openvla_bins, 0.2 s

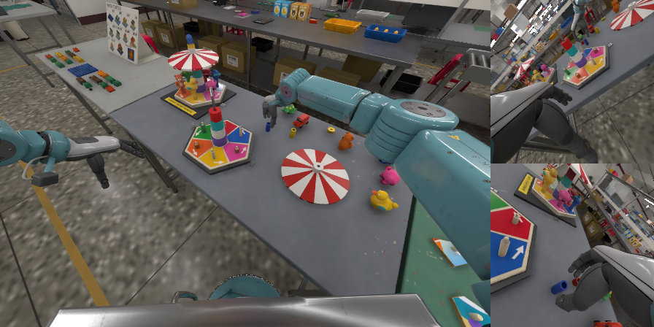R 100 -181 679, 0 61 79, -26 -77 59, 50, tips 15 14 125, 21 79 126, 4 79 125. L -342 14 462, 0 61 79, -47 70 -53, 96, tips 15 12 123, 21 -106 124, 4 -106 125. Base. Camera 485, 0 -61 -79

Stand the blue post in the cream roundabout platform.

128 135 136 128 128 128 107 128 130 128 128 126 128 128 126 128 128 128 128 128 128 128 255 128 128 128 128 128 128 128 128 128 128 128 128
